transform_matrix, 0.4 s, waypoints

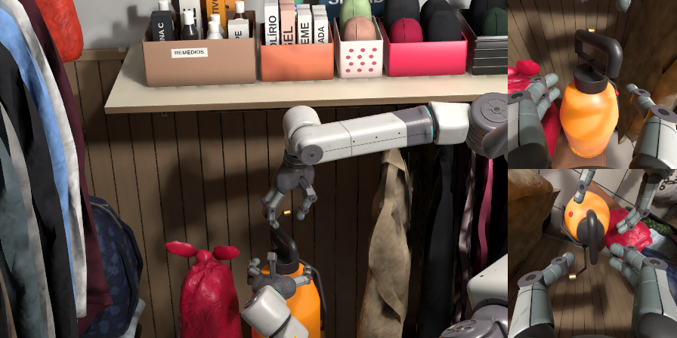R 795 16 883, 19 4 -98, 28 96 9, 51, tips 0 -35 146, 12 33 147, -12 33 147. L 769 63 777, 60 -76 -23, -79 -62 0, 97, tips 0 57 146, 12 -57 147, -12 -57 147. Camera -388 1134 1859, 67 -58 -46, -67 -74 -4
right matrix: -0.941 0.277 0.194 0.795 0.290 0.956 0.038 0.016 -0.175 0.092 -0.980 0.883; gripper: 0.051; thumb: 0.000 -0.035 0.146; index: 0.012 0.033 0.147; middle: -0.012 0.033 0.147
left matrix: 0.141 -0.785 0.603 0.769 -0.180 -0.619 -0.764 0.063 0.973 -0.001 -0.229 0.777; gripper: 0.097; thumb: 0.000 0.057 0.146; index: 0.012 -0.057 0.147; middle: -0.012 -0.057 0.147

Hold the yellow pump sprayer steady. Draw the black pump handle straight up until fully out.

right matrix: -0.938 0.285 0.196 0.804 0.298 0.954 0.037 0.018 -0.176 0.093 -0.980 0.846; gripper: 0.036; thumb: 0.000 -0.027 0.146; index: 0.012 0.025 0.147; middle: -0.012 0.025 0.147
left matrix: 0.141 -0.785 0.604 0.795 -0.180 -0.620 -0.764 0.030 0.974 -0.002 -0.229 0.768; gripper: 0.087; thumb: 0.000 0.055 0.146; index: 0.012 -0.050 0.147; middle: -0.012 -0.050 0.147
